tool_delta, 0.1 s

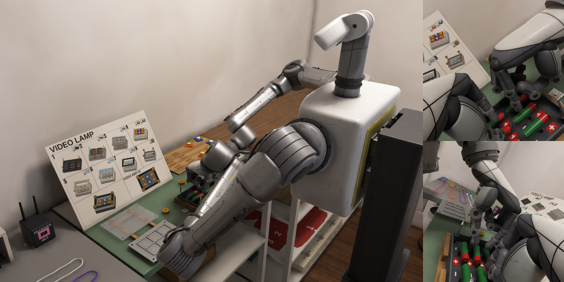R -6 776 1194, -30 90 -32, -83 -41 -37, 0, tips 22 47 87, 19 52 135, 7 47 80, -11 43 71. L -32 768 1149, 1 100 9, 68 6 -73, 4, tips 16 -36 135, 17 -65 135, 7 -47 80, -11 -43 72. Base. Camera 830, 0 45 89, 100 -1 0

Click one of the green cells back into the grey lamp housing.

R499499508t500500500i500499500m500499501r500500500 L500494503493499500499t500500499i500499500m500500500r501500500 B500500500
